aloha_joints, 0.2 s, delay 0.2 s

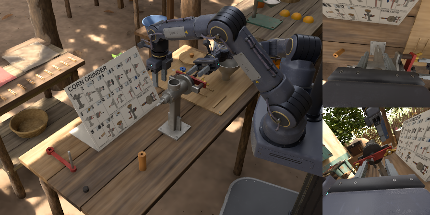R joints 69 101 78 108 142 -34 -60, 470 -50 1010, 25 97 0, 91 -24 -35, 52. L joints -18 47 -6 72 -16 67 7, 567 107 1045, 0 0 -100, -25 -97 0, 43. Torso joints 596. Base. Camera 94 1148 1856, 32 -70 -64, -91 -41 -1
[-0.310, 0.819, -0.103, 1.253, -0.287, 1.168, 0.114, 0.39, 1.203, 1.757, 1.360, 1.888, 2.486, -0.595, -1.040, 0.47, 0.596, 0.000, 0.000, 0.000]

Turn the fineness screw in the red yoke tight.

[-0.310, 0.820, -0.103, 1.251, -0.287, 1.168, 0.114, 0.40, 1.144, 1.761, 1.414, 1.779, 2.507, -0.660, -1.042, 0.47, 0.596, 0.000, 0.000, 0.000]
